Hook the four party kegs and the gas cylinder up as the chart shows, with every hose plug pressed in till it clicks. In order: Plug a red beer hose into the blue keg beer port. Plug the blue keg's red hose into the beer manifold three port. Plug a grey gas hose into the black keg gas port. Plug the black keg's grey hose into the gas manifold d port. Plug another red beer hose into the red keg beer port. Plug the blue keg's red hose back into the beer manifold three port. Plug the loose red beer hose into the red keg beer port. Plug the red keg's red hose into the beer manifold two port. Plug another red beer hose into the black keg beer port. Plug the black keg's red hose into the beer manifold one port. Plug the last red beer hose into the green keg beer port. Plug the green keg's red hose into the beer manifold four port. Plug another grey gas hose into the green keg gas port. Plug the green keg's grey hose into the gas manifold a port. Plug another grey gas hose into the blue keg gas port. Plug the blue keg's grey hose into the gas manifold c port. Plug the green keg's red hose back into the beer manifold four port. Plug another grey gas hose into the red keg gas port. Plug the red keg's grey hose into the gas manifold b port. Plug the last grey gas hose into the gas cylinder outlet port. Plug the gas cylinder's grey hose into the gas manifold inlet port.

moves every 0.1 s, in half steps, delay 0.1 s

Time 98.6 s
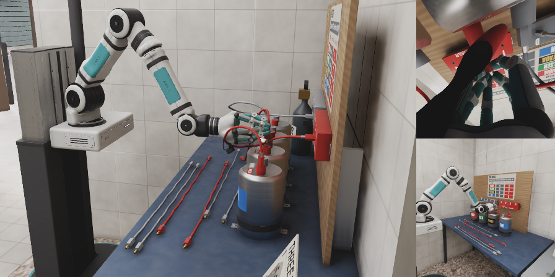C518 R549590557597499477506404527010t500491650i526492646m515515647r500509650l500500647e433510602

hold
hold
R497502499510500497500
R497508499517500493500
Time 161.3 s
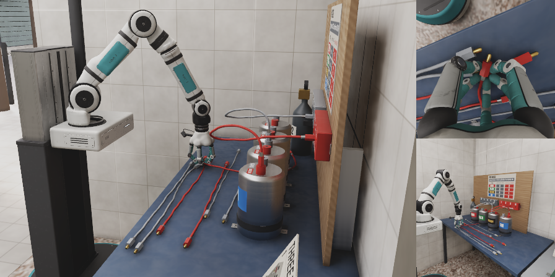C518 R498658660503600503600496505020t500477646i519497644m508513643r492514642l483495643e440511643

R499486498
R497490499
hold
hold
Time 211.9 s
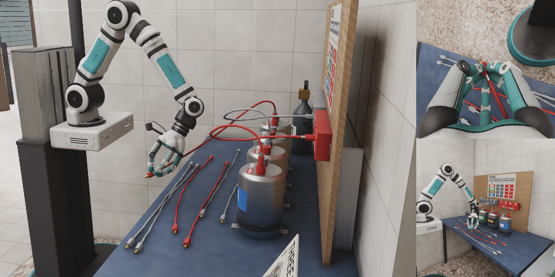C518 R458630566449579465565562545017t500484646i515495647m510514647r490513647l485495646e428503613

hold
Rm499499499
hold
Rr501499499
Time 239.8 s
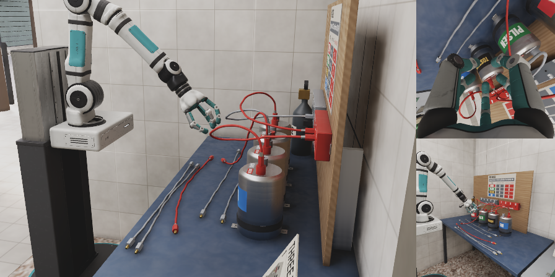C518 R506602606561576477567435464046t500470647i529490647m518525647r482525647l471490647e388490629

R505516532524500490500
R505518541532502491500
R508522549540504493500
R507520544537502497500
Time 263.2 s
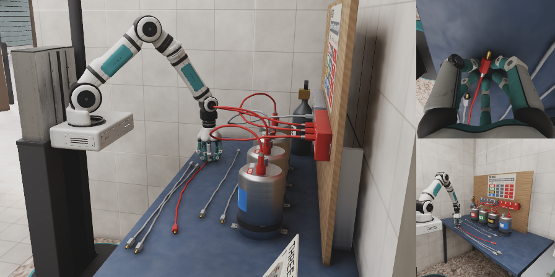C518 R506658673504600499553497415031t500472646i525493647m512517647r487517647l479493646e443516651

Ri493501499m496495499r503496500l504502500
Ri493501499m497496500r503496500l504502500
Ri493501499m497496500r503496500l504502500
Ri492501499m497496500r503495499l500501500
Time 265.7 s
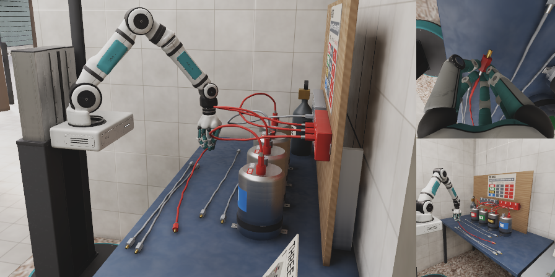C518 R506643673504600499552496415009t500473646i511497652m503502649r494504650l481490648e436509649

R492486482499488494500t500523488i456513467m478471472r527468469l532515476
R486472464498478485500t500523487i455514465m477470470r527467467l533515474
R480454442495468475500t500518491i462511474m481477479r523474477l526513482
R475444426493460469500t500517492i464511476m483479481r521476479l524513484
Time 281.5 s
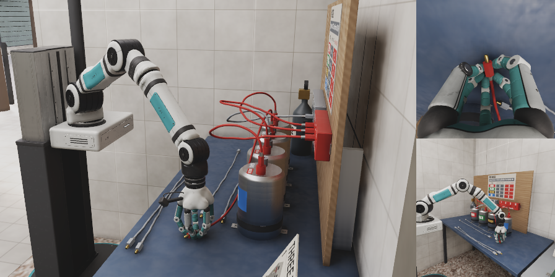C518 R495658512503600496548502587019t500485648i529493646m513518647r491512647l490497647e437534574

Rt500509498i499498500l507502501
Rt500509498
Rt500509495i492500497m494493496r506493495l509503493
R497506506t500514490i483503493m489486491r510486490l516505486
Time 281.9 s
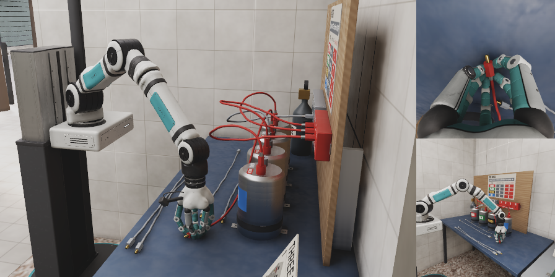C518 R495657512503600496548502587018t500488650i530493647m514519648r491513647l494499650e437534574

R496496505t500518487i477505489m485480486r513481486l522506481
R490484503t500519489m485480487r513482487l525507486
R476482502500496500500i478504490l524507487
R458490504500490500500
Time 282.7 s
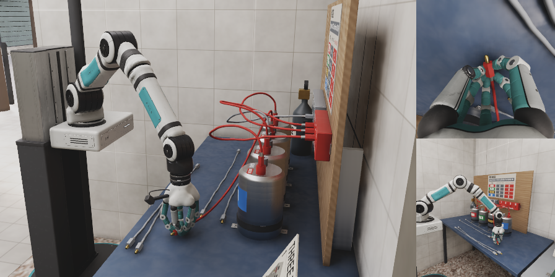C518 R484656513503600496541502591013t500489648i527494646m514517647r494510646l496499649e432528574

R488508503t500509492i484502493m489488491r506491492l513503490
R494506501t500493497i494499498m497499497r496504498l492497497
Rt500483500i501497501m503507500r489514501l482494497
Rt500482500i502497501m505509501r489516502l473491500
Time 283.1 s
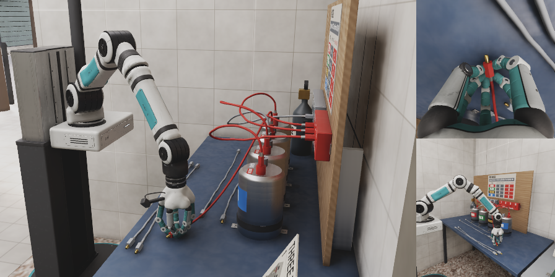C518 R482658513503600497539502592017t500485646i528494646m513517646r491510644l493497647e431527574

Rt500482500i502496501m506509501r491515502l478493500
Rt500491499m503504500r496507501l488496500
Rt500499500i501499500m501501500r499502500l496499500
hold
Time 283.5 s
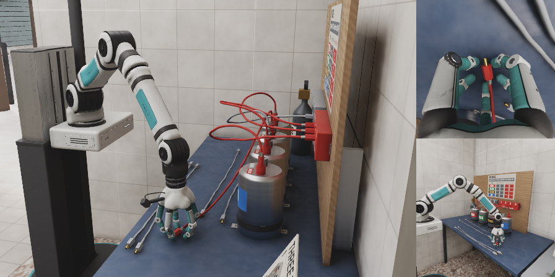C518 R482658513503600497539502592048t500466646i529490647m518525646r482526646l471490646e431527574

Rr500499500
hold
hold
Rl501500500
hold
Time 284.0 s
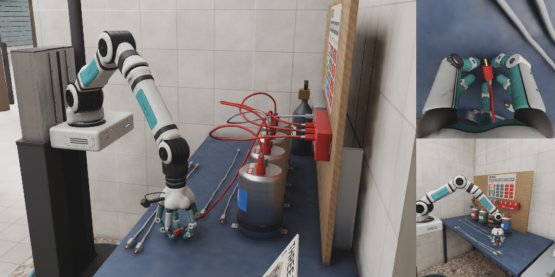C518 R482658513503600497539502592046t500469647i529490646m518525646r482525646l470490647e431527574

R500496500
R501488502
R503476505
R507454512
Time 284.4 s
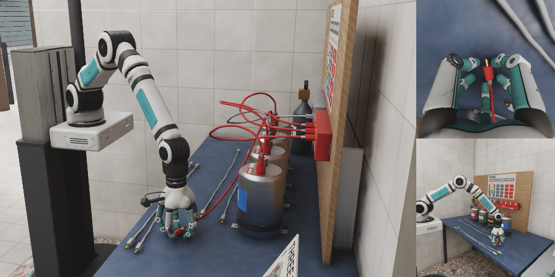C518 R482657513503600497539502592046t500469647i529490647m518525646r482525646l471490647e430527574

R509434516
R512426516
R512432516
R509454511
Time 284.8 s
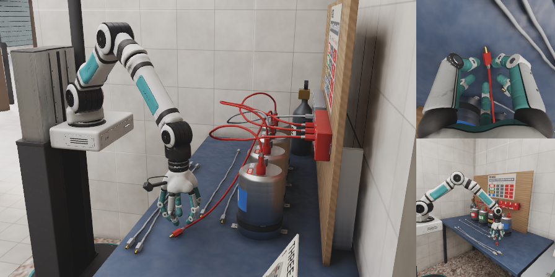C518 R484644515503600496539502592046t500469647i529490647m518525646r482525646l471490647e428520579

R503474505
hold
R498496501
R498498501
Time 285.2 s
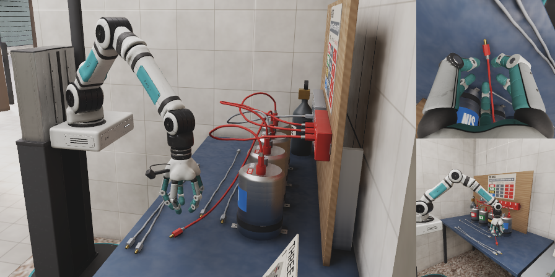C518 R485638517503600496539502592046t500469647i529490647m518525646r482525646l471490647e427517582

hold
R499498503500502500500
R505500509496508500500
R510502517489514502500
R515504526485522502500
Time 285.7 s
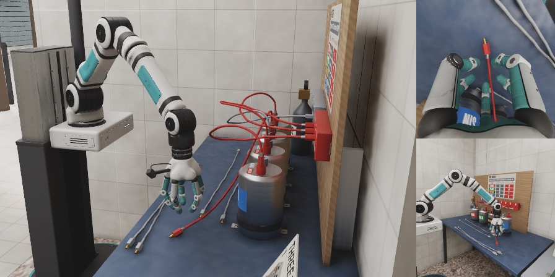C518 R486638518503600494543504590046t500469647i529490647m518525646r482525646l471490647e427517582

R520506530482530501500
R522510533480532502500
R522512533480532505500
R522514529480532505500
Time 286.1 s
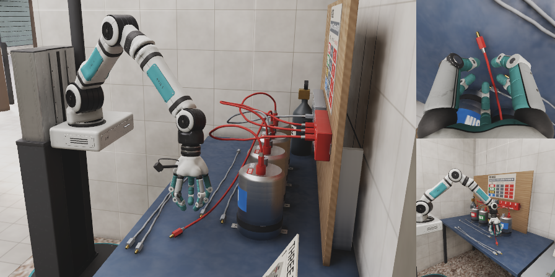C518 R491640524498598480562517577046t500469647i529490647m518525646r482525646l471490647e431515588

R521520525480532502500
R515528514480532502500
R510532506480530502500
R506532499485524502500
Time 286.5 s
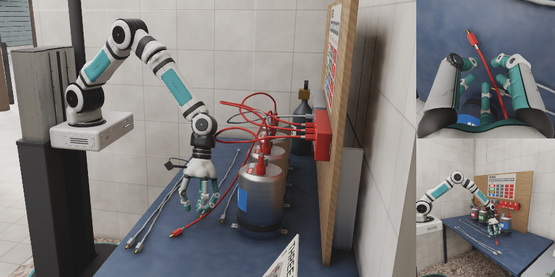C518 R495645528489594467577529557046t500469647i529490647m518525646r482525646l471490647e437518592

R504528495489516502500t500502500i499501500m499499500r501499500l502501500
R501530495496508500500t500506500i495502500m497496500r503496500l505502500
R502528496t500509500i492503500m495494500r505494500l508503500
R501518497t500511500i490503500m494492500r506492500l510503500
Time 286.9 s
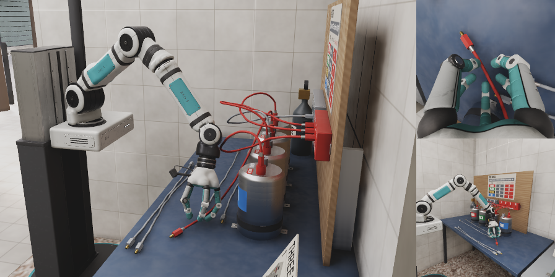C518 R496652527484592463582533546040t500473647i527491647m517523647r483523646l474491647e443524591

Rt500506500i490503500m494491500r506491500l506502500
Rt500506500i495502500m497496500r503496500l506502500
Ri496501500m497496500r503496500
Rt500505498i495501497m497497497r503497497l506502497
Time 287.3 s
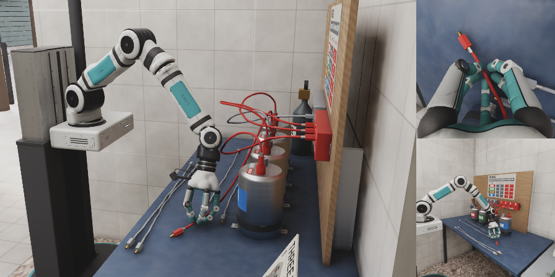C518 R496654526485592463582533547021t500482647i518494647m511515647r489515647l482494647e444526590

Rt500501500i498500500m499499500r501499500l502501500
Rt500503499i497501499m498498499r502497499l504501499
Rt500503499i497501499m498497499r502497499l504501499
Rl504501498
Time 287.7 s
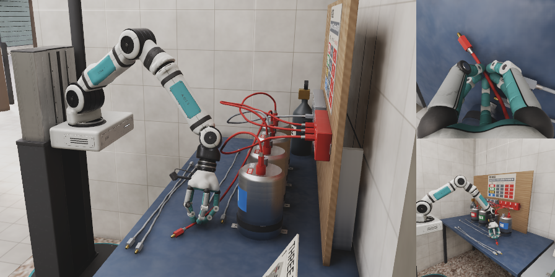C518 R496654526485592463582533547016t500484647i515495646m509513646r490514646l486495646e444526590

R497496499l502501499
R496488500499498503500i500501500m499499500r501499499l499500500
R494476501500498507500t500501500i501500501m499500500r501499500
R489448502498494513500r501500500
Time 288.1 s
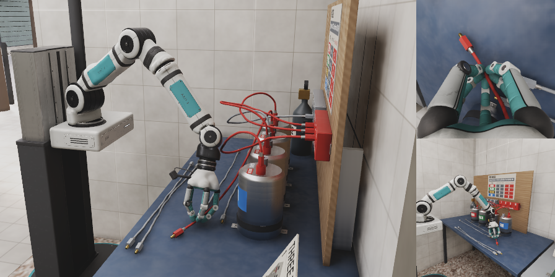C518 R495652526483591463581534547014t500485646i512496645m509512646r490512646l488496645e444526590

R483422498498490520500i501499501
R472410491496488525500t500498500i502499501m501502501r500501500l497499501
R461412477497488527500r500501501
R448436454498488529500
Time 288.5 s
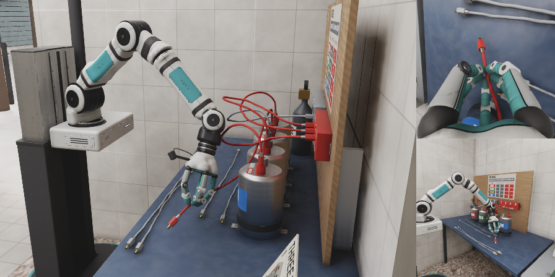C518 R491636525472587459571547552016t500485646i514495646m510513646r490513646l486496646e440520594

R438464434497488527500
R439486431496490525500m499500500
R445494437497490523500
R455496447498494513500
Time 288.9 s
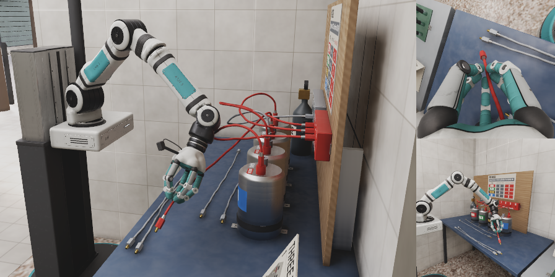C518 R478629511460580455556560557018t500484646i515495646m510514647r490514647l485495646e437519590

R459498457r500499499
R462500462498500501500
R464500463m499499499
R473498474
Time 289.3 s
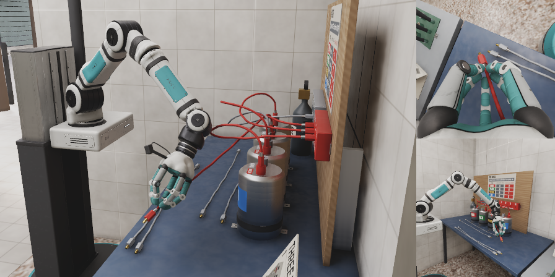C518 R469628502458578454553563558018t500484646i515495646m510514647r490513646l485495646e434520586

R482498485m499498499r501500500
R491498493
Rm499499500
hold
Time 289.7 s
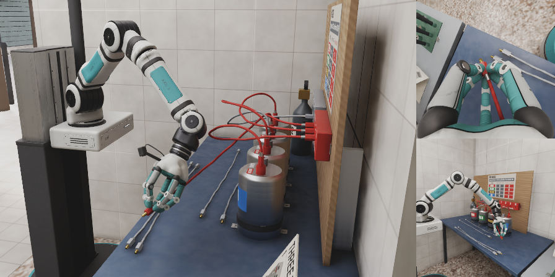C518 R466629498458578454553563558017t500484646i515495646m510513646r490514647l485495646e433520584

hold
hold
Rt500503500i497501500m500499500l503501500
Rt500504500i496502500l504501500
Rt500505500i495502500
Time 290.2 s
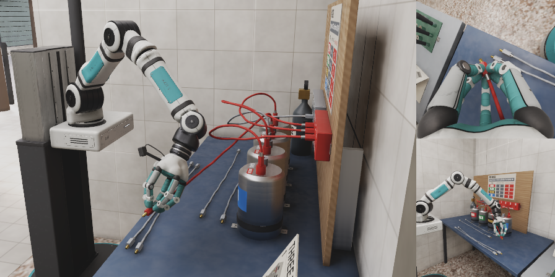C518 R466629498458578454553563557017t500485647i514495647m510514647r490514647l485495646e433520584

Rt500501499i498501499m498498498r501498499l501500499
Rt500504497i492502495m494491495r505491495l507502496
Rt500508494i486504490m490486490r510486490l514505491
Rt500511493i483506488m488484489r512483488l517506489
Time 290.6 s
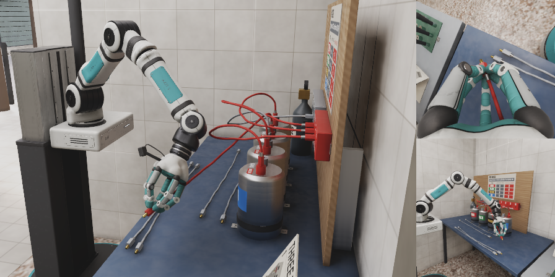C518 R466629498458578454553563557014t500487646i512496646m509512646r490513646l487495646e433520584

Ri484506489m489486490r511485489
Rm489487490
Rt500509495
Rl516507489
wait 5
R497496506499502498500
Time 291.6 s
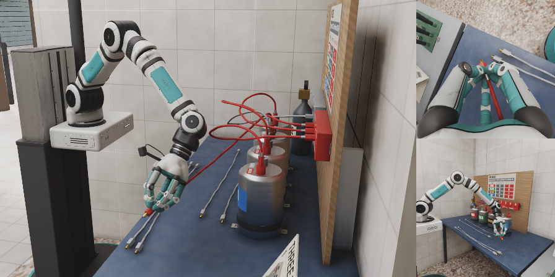C518 R466629498458578454553563557012t500488645i511496646m509511646r491512646l488496646e433520584

R496490516499508494500
R495478535498518485500
R490464559496530474500i485507490m488488490r511485489
R487456573497538467500
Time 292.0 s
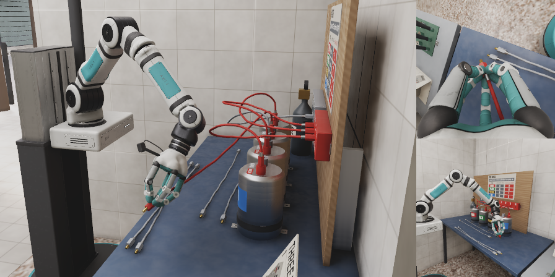C518 R466626504460581457563559551012t500488645i511496646m509511646r491512646l488496646e431517586

R485454578498544464500
R487454580498546464500
R487456577499548466500
R488456574500548465500
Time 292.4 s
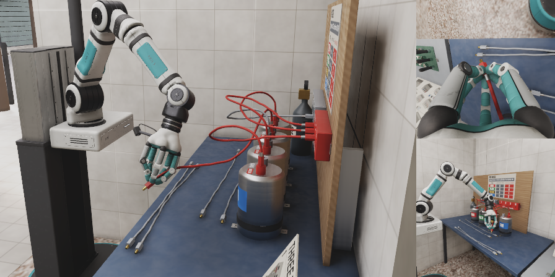C518 R463616521470589466589539524012t500488645i511496646m509511646r491512646l488496646e420504597

R489456572500548465500
R490454571501550467500
R494454569503550466500
R496452565502548464500
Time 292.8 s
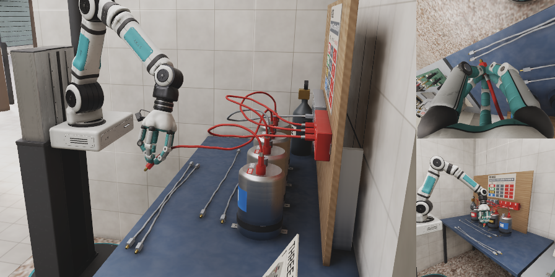C518 R461607537483595474598515488012t500488645i511496646m509511646r491512646l488496646e408496609

R500448563502548464500
R504444558505546465500
R510442552505546465500
R516440544506546462500
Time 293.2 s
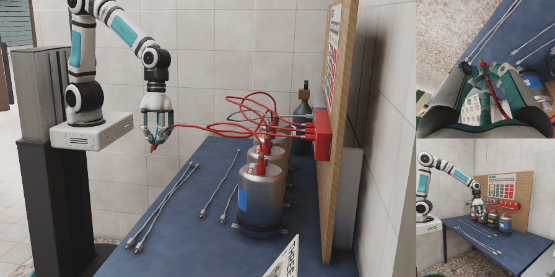C518 R463596550501598479588489454012t500488645i511496646m509511646r491512646l488496646e394491622

R525438534507546461500
R530438524508544463500m487488490r512485488l516508489
R538438513511544463500
R542440501514544464500
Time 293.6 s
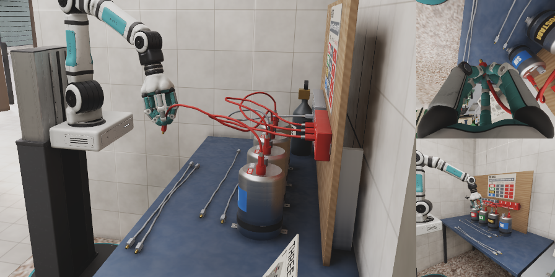C518 R469582558522595480561471426012t500488645i511496646m509511646r491512646l488496646e382490631

R548446491517544467500
R554452485520544467500
R560458479523544468500t500508496i485507490
R564464474526544469500
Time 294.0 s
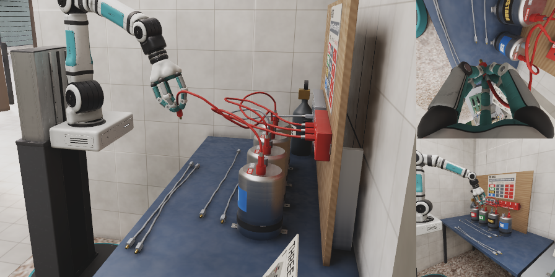C518 R481571556538591482524472407012t500488645i511496646m509511646r491513646l488496646e382490632

R564472471528544472500
R565480469529544474500
R568486465530542473500
R567490463531542475500
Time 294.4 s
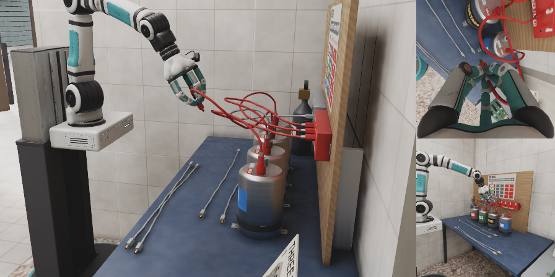C518 R496565549551585486486492401012t500488645i511496646m509511646r491513646l488496646e389490625

R567494463532542476500
R567498463535542477500
R566502462536540479500
R566506462536540479500
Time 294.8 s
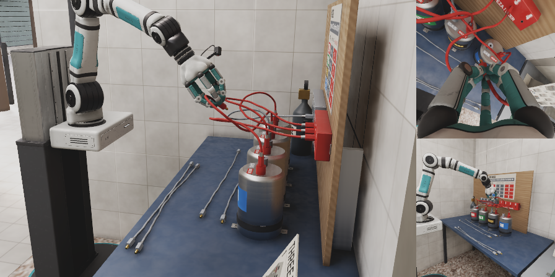C518 R512564541561579490457522413012t500488645i511496646m509511646r491513646l488496646e399492616

R566508462538540478500t500510494i484505490m489485490r511485490l516505490
R565508460538538478500
R565510460539538479500
R564512463539538479500
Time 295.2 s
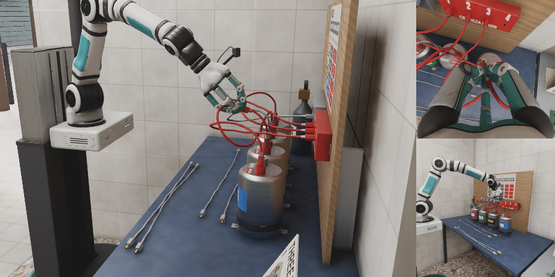C518 R528566532570571493440553440011t500488645i511496646m509511646r491512646l488496646e410497606

R564514463541538478500
R566518462542536480500
R567522463542534480500
R569528464542534480500
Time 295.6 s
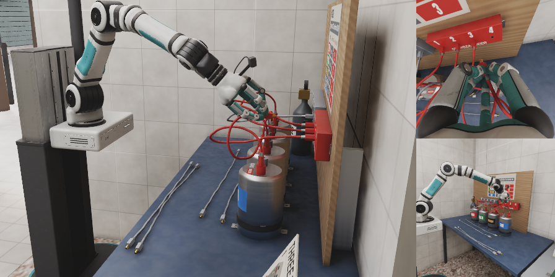C518 R543570524577563493437575479011t500488645i511496646m509511646r491512646l488496646e420505596

R570538466544534481500
R566552470541530483500
R560564479537524488500
R544558488527516491500
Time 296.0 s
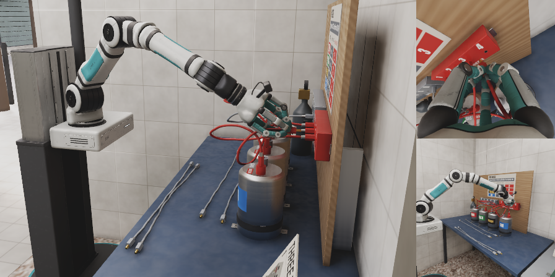C518 R558580516583555493447582519011t500488645i511495646m509511646r491512646l488496646e431516587

R525538495514508496500
R509516499505504497500
hold
R501502502
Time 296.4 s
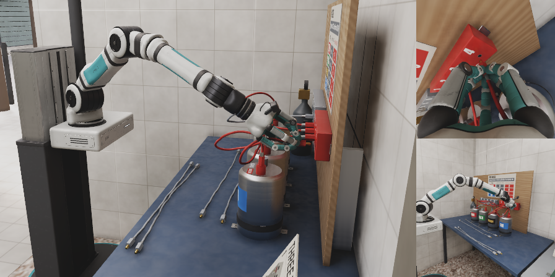C518 R563587515584554494451581531011t500488645i511495646m509510646r491512646l488495646e437524583

R501500502500500500500
hold
hold
hold
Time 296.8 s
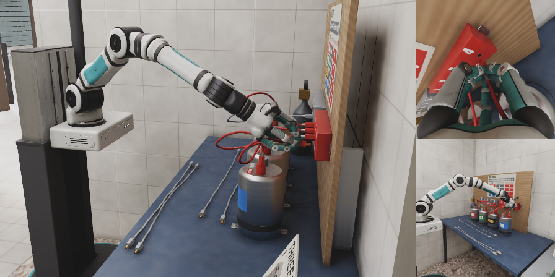C518 R564587515584554494450581532011t500488645i511495646m509510646r491512646l488495646e437524583

hold
hold
hold
hold
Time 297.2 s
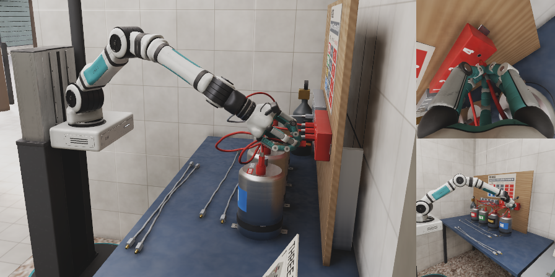C518 R564587515584554494450581531011t500488645i511495646m509510646r491512646l488495646e437524583

hold
hold
R503498501499504494500
R504500500498506489500
R504502500497506490500
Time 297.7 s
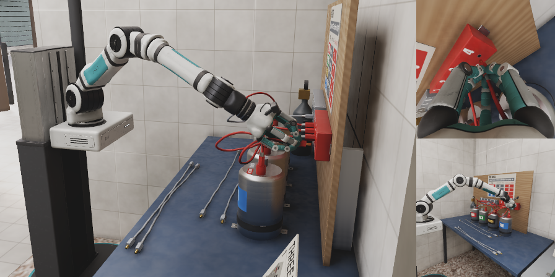C518 R564587515585553493452582532011t500488645i511495646m509510646r491512646l488495646e437524584

R506502499
R511500498
R512500497501500497500
R515500498
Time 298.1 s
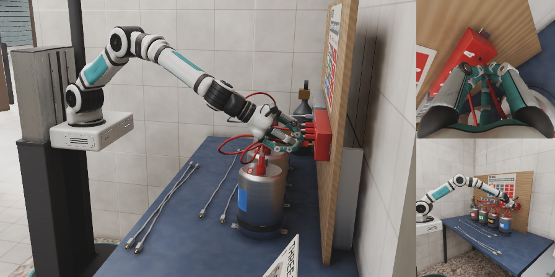C518 R566588515586550490456584532011t500488645i511495646m509510646r492512646l488495646e438524584

R517500497
R520498495
R525498495
R527500495498500497500
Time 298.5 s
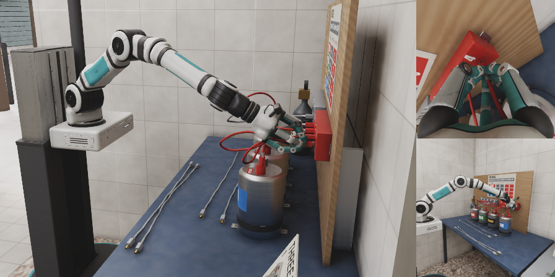C518 R568587514586550490456583533011t500488645i511495646m509510646r492512646l488496646e440527583

R529498494
R527500495
R519498496t500508495i485505490m490487490r509486490l515504491
R512500497t500509495i484505490m489486489r510484490l516504490
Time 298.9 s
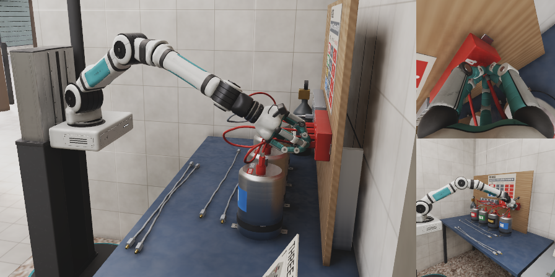C518 R570588514586550490455583533011t500489645i511496646m509511646r492513646l488497645e441530582

R506500499
R503500501
R501500502
R501498502
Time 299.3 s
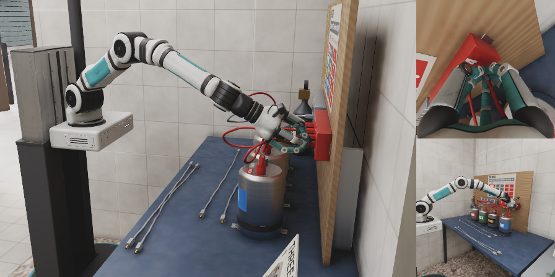C518 R570588514586550490456584533011t500489645i511496646m509511646r492513646l488496645e441529583

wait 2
R500498500t500507495i487505491m490489491r508487491l513504492
Rt500495499i500501496m498500496r500498496l500500497
Rt500482501i516496500m508513500r491511500l485495500
R500498500t500480502i521494501m511517501r488516501l480494501
